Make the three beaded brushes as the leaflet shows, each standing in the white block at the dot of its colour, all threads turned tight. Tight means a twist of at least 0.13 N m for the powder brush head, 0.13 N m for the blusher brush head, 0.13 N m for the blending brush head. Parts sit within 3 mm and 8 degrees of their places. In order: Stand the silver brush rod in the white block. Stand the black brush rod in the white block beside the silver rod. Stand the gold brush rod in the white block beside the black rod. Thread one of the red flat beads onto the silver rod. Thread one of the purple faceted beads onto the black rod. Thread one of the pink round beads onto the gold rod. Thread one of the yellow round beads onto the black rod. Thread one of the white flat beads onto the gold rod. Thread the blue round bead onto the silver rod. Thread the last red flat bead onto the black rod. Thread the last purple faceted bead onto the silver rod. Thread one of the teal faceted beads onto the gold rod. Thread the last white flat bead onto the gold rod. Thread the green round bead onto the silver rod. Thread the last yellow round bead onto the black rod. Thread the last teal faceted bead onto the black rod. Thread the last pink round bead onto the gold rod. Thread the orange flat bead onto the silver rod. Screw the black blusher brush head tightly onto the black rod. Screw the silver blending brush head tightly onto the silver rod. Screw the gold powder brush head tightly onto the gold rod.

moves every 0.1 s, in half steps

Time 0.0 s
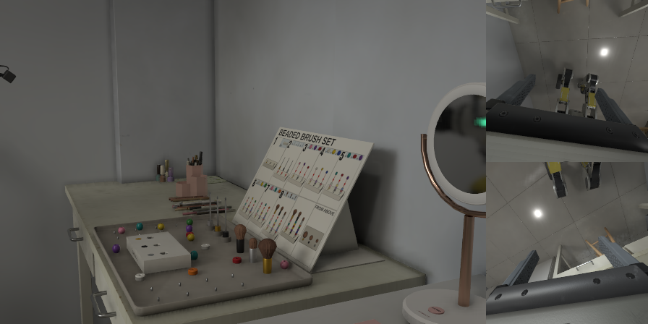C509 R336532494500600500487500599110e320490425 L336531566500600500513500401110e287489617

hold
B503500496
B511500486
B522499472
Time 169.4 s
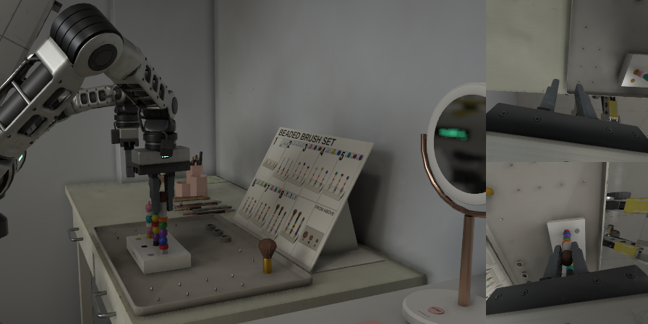C509 R458565512500600500410500457017e442482448 L425560588500600500524500403030e364516626

hold
hold
R500500500500500500500
hold
R500500500500492500510
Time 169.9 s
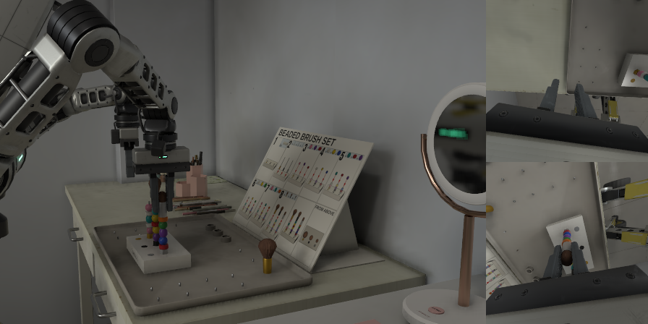C509 R458565512500600500406500467017e441481449 L425560588500600500524500403030e364516626

R500500500500454500506e509508494
R500500500500412500500
R500500500500392500500
R500500500500390500500
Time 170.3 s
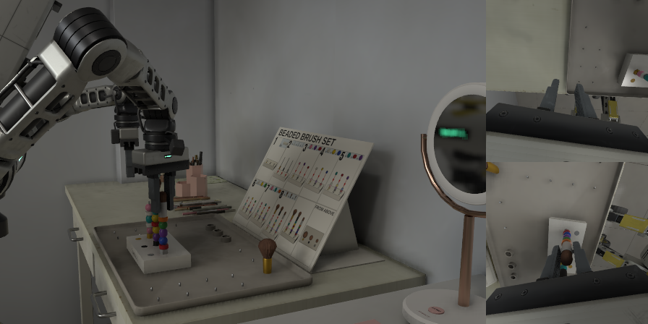C509 R458565512500600500429500430023e445485446 L425560588500600500524500403030e364516626

R500500500500390500500
R500500500500388500500
R502500501500388500500e520526489
R500500500500390500500
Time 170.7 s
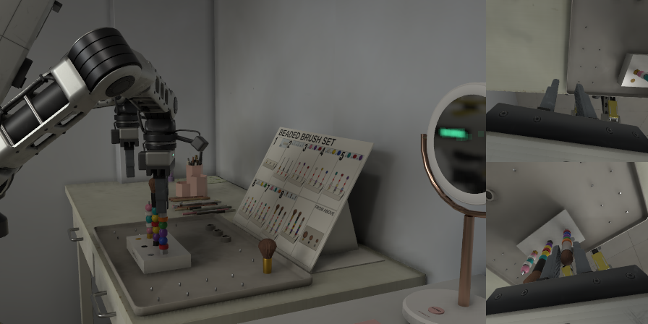C509 R458565513500600500514500401023e450492443 L425560588500600500524500403030e364516626

R500500500501390498500
R500502500501388498500
R500500500500388500500
R500500500500390500500e512522496
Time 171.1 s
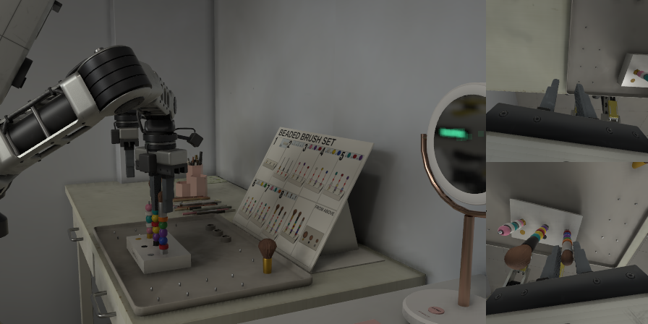C509 R458565513500600500583500444023e455498441 L425560588500600500524500403030e364516626

R500500500500390500500
R500500500500388500500
R500500500500388500500
R500502500500390500500e510520500
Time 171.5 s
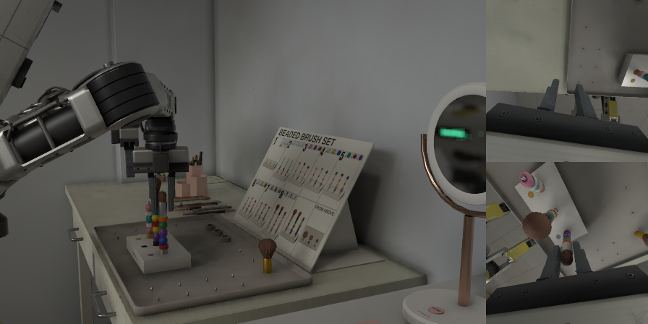C509 R458565513500600500597500523023e457504440 L425560588500600500524500403030e364516626

R500502500500390500500
R500500500500388500500
R500500500500388500500
R500500500500390500500e506516502
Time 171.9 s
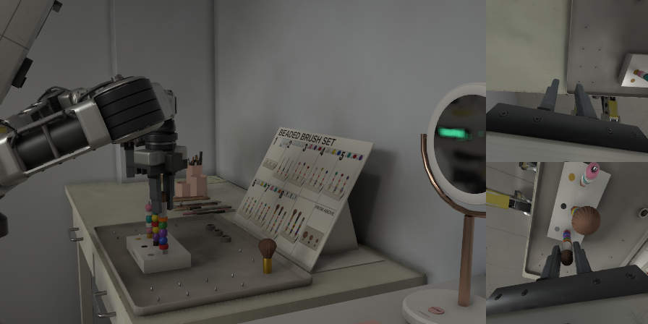C509 R458565513500600500557500582023e459509440 L425560588500600500524500403030e364516626

R500500500500390500500
R500500500500388500500
R500500500500388500500
R500500500500390500500e504514501
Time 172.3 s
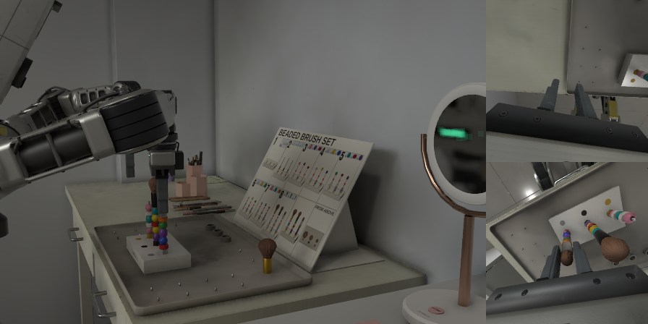C509 R458565513500600500478500598023e461513440 L425560588500600500524500403030e364516626

R500500500500390500500
R500500500500388500500
R500502500500388500500
R500500500501396498500e503512502
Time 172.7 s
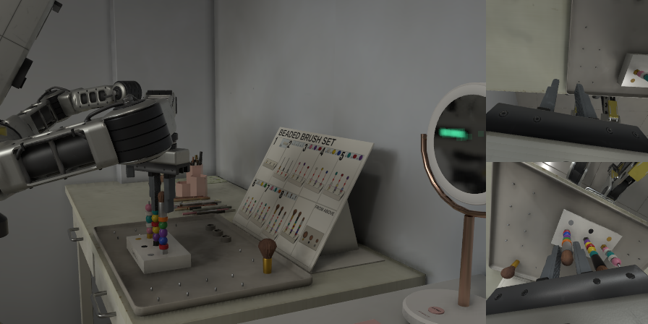C509 R458565513500600500413500550023e462517441 L425560588500600500524500403030e364516626

R500500500500436500500
R500500500500476500500
hold
hold
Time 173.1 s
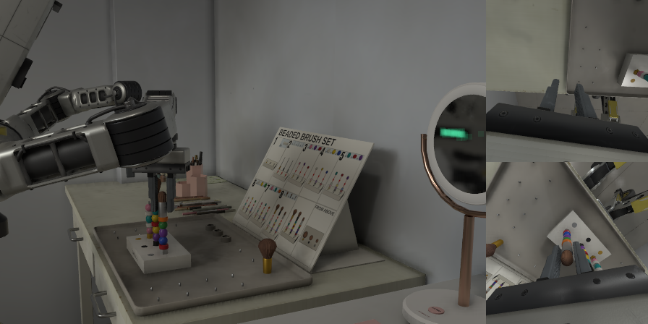C509 R458565513500600500401500512023e462518441 L425560588500600500524500403030e364516626

R500500500500544500477
R500500500500588500500
R500500500500604500500e494480501
R500500500500604500500
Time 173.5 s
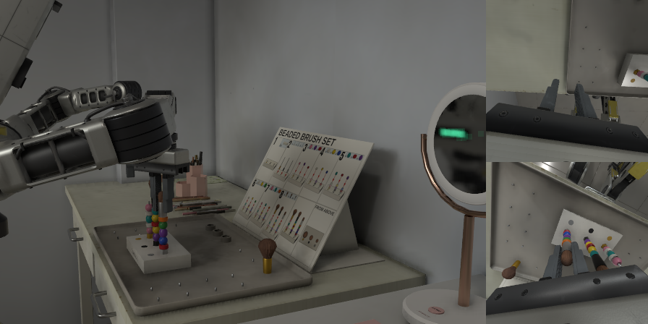C509 R458565513500600500414500551017e462515440 L425560588500600500524500403030e364516626

R500500500500604500500
R500500500500604500500
R500500500500604500500e493480500
R500500500500604500500
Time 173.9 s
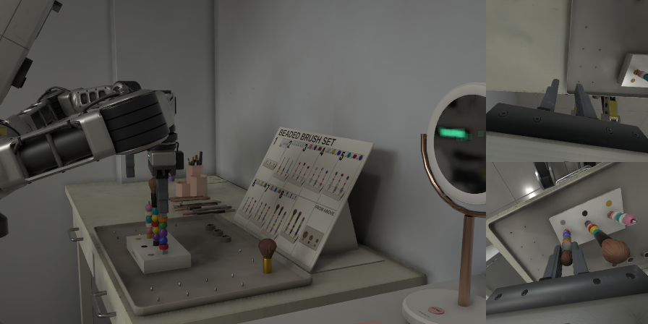C509 R458565513500600500475500597017e460512440 L425560588500600500524500403030e364516626

R500500500500604500500
R500500500500604500500
R500500500500604500500e491476499
R500500500500602500500
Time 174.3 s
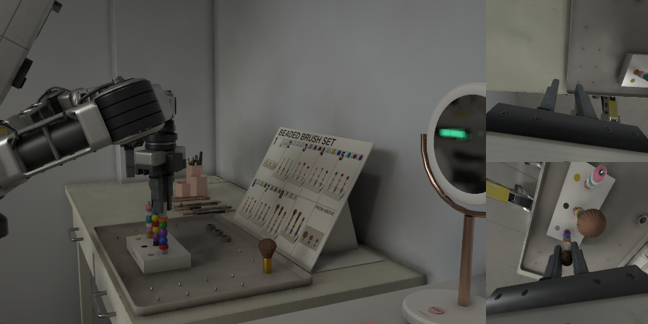C509 R458565513500600500558500582017e459508440 L425560588500600500524500403030e364516626

R500500500500604500500
R500500500500604500500
R500500500500604500500e489476502
R500500500500604500500
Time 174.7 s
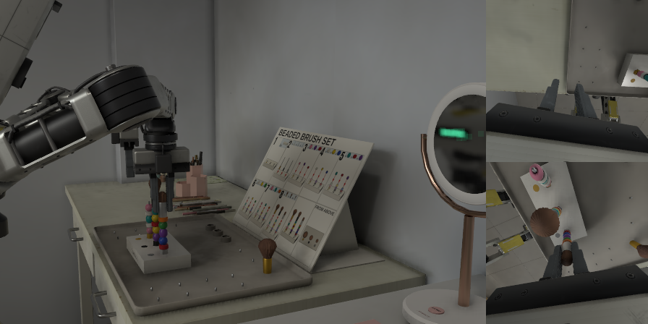C509 R458565513500600500598500518017e457503441 L425560588500600500524500403030e364516626

R500500500500604500500
R500500500500604500500
R500500500500606500500e485472504
R500500500500606500500
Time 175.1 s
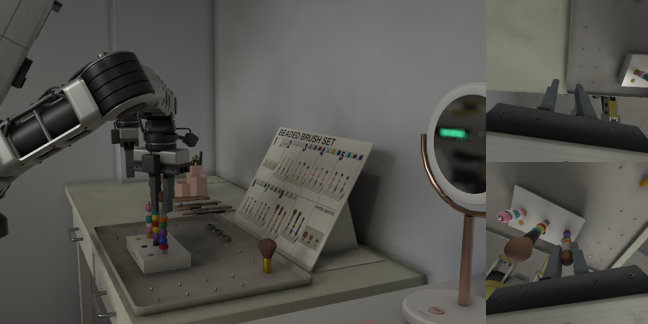C509 R458565513500600500583500445018e454498442 L425560588500600500524500403030e364516626

R500498500500606500500
R500498500500606500500
R500498500500604500500e480470508
R500500500500604500500
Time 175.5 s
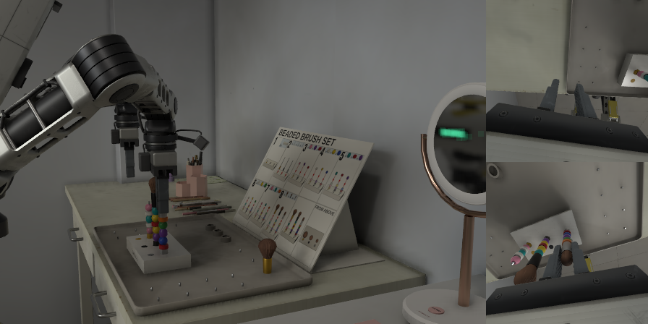C509 R458565513500600500521500402018e451493443 L425560588500600500524500403030e364516626

R500500500500606500500
R500500500500606500500
R500498500500606500500
R500498500500602500500
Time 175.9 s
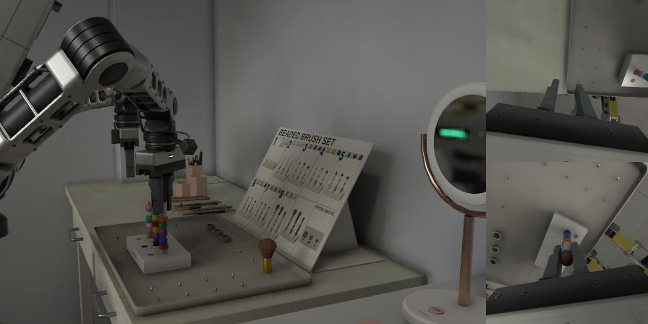C509 R458565513500600500455500411018e447487445 L425560588500600500524500403030e364516626

R500498500500590500500e474470516
R500498500500574500500
R500498500500556500500
R500500500500540500500
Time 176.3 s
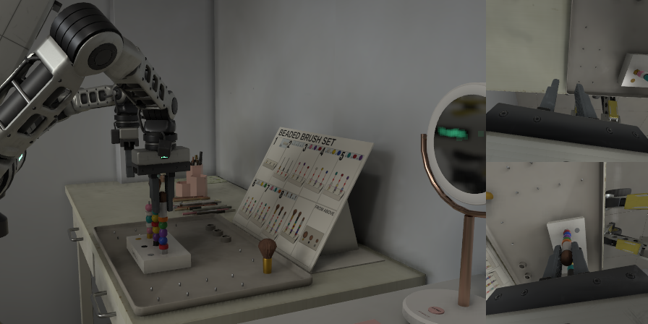C509 R458565513500600500410500457018e442482448 L425560588500600500524500403030e364516626

R500500500500524500500
hold
hold
R500500500500500500510
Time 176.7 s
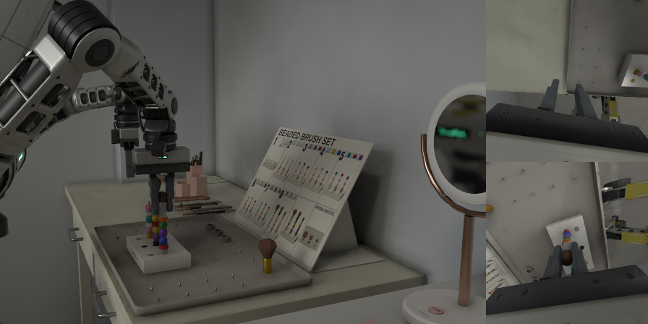C509 R458565513500600500406500466017e441481449 L425560588500600500524500403030e364516626

R500500500500500500506
R500500500500494500500
R500500500500460500500
R500500500500424500500
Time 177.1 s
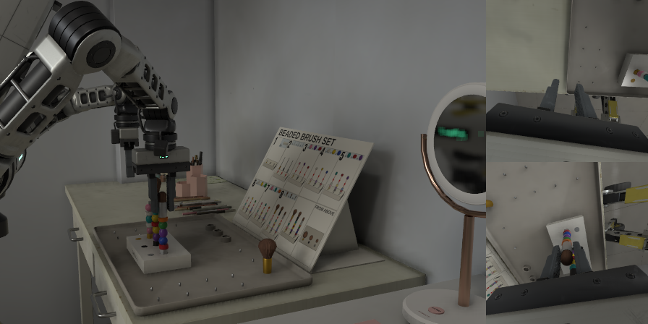C509 R458565513500600500411500455023e442482448 L425560588500600500524500403030e364516626

R501500498500408500500
R500500500500406500500
R500500500500404500500
R500500500500404500500
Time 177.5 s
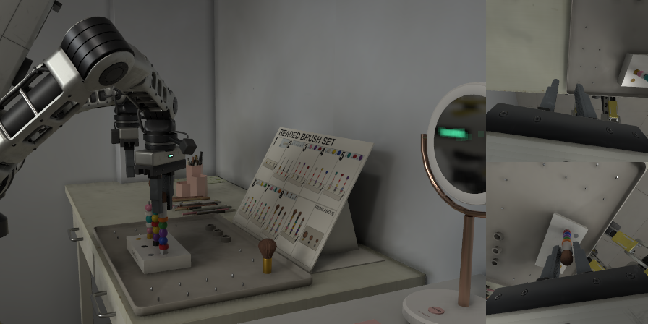C509 R458565513500600500461500408023e448488444 L425560588500600500524500403030e364516626

R500500500500404500500
R500500500500412500500e513518492
R500500500500444500500
R500500500
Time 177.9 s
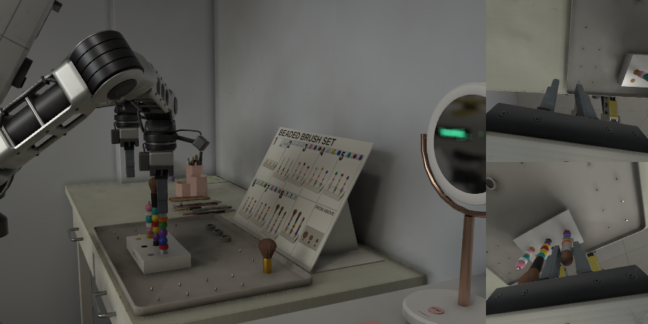C509 R458565513500600500517500401023e451493443 L425560588500600500524500403030e364516626

hold
hold
R500500500501532498477
R500500500501562498500
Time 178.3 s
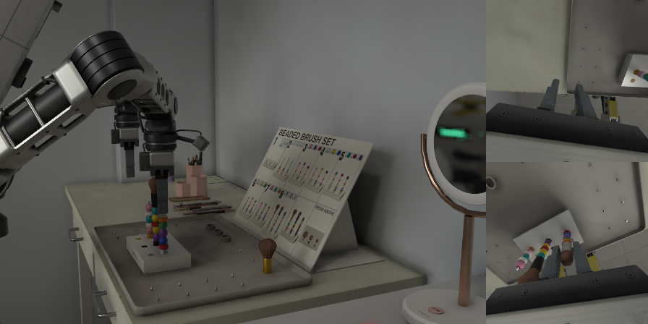C509 R458565513500600500518500402023e451492443 L425560588500600500524500403030e364516626

R500500500500574500500
R500500500499574502500
R500500500500576500500
R500500500500576500500
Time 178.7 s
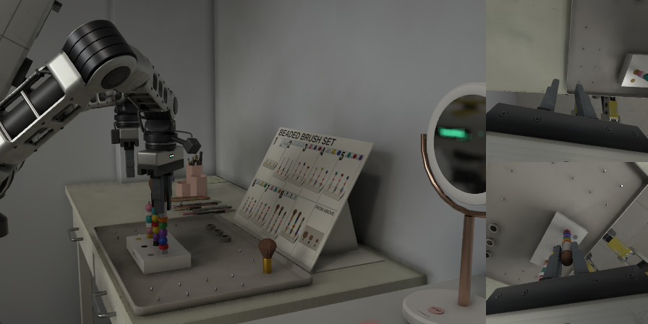C509 R458565513500600500458500409018e448488445 L425560588500600500524500403030e364516626

R500500500500572500500
R500500500500566500500e479476512
R500500500500554500500
R500500500500542500500
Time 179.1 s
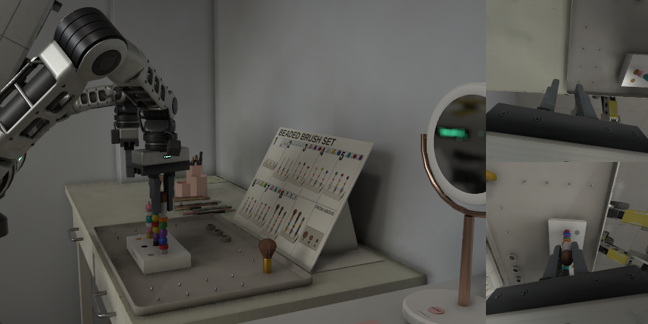C509 R458565513500600500421500439017e444484447 L425560588500600500524500403030e364516626

R500500500500524500500
hold
hold
R500500500500544500500
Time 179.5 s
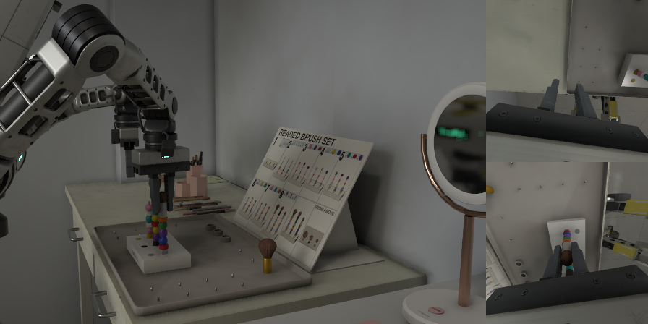C509 R458565513500600500415500447017e443483447 L425560588500600500524500403030e364516626

R500500500500582500500
R500500500500572500500
R500500500500542500500
R500500500500520500500
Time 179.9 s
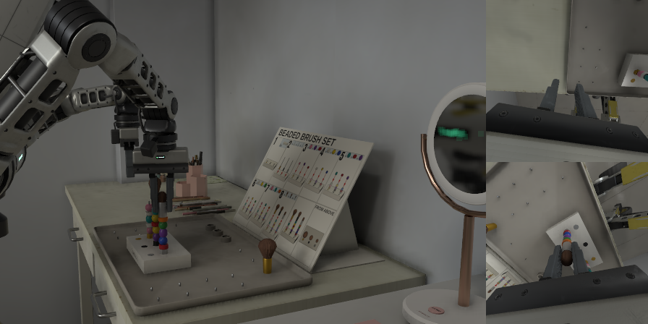C509 R458565513500600500400500491017e439479450 L425560588500600500524500403030e364516626

hold
hold
R500500500500500500533
hold
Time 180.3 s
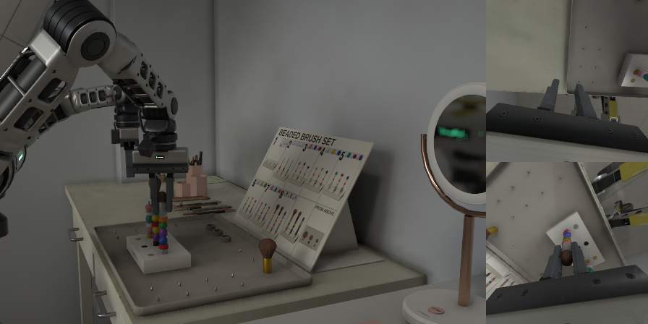C509 R458565513500600500400500493017e439479450 L425560588500600500524500403030e364516626

hold
hold
R500496500500498500500
R500476500500480500500
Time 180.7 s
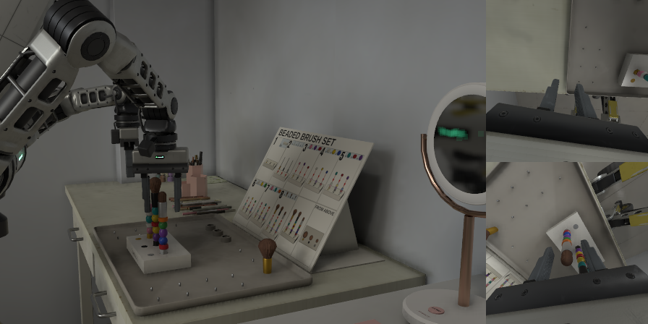C509 R458565513500600500400500493050e439479450 L425560588500600500524500403030e364516626

R503454500500458500500
R508446499500432500500
R517450497500412500500
R528460495500402500500
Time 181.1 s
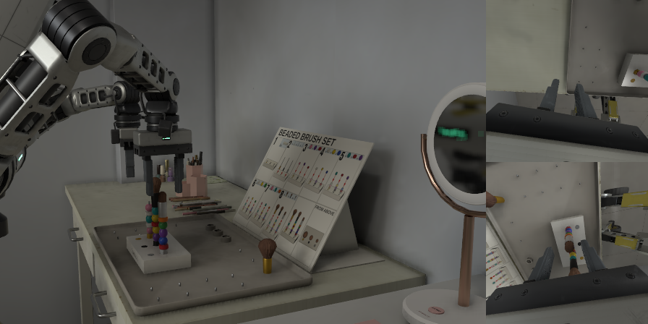C509 R460555512500600500414500448050e441481445 L425560588500600500524500403030e364516626

R539470493500398500500
R547484492500398500500
R552496492500400500500
R553506494500400500500e527534500
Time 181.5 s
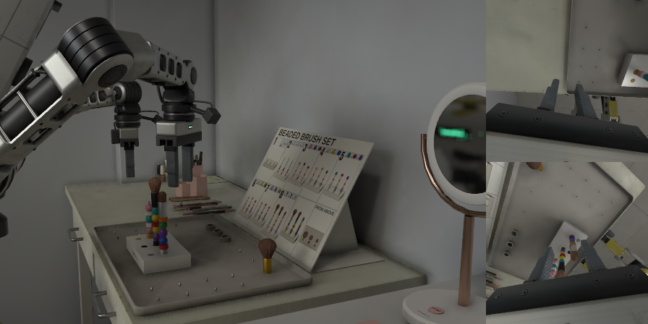C509 R470550511500600500473500404050e448489442 L425560588500600500524500403030e364516626

R552512492500398500500
R550516491501398498500
R550520491501398498500
R550522491500398497500
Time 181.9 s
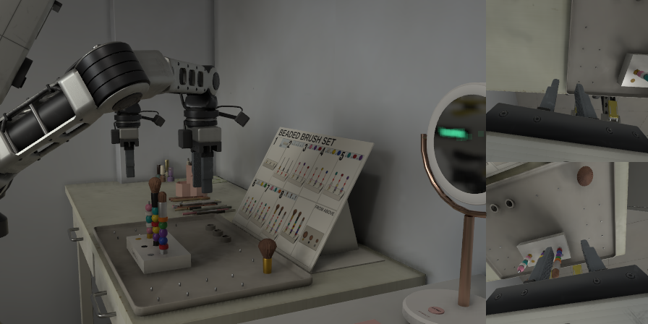C509 R479553509500600500538501407050e454498441 L425560588500600500524500403030e364516626

R549524493498398499500
R549526493500400500500e517532507
R546528493500400500500e514530508
R545528492501398498500e516532509
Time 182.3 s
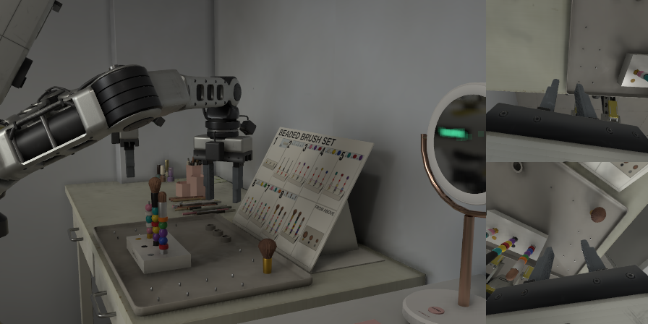C509 R491559507500600500594500467050e458505443 L425560588500600500524500403030e364516626

R546528493501398498500e514534508
R546530493500398500500e514532512
R543532494500398500500
R542532493500398500500
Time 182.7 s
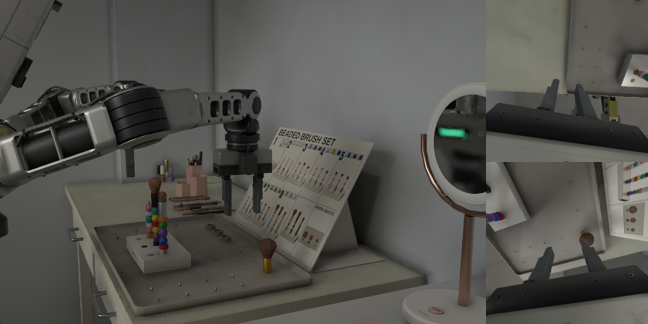C509 R501566505499600500591501541050e461512445 L425560588500600500524500403030e364516626

R542532493501398498500
R540532496501398498500
R535534495501398498500
R528528495498398499500
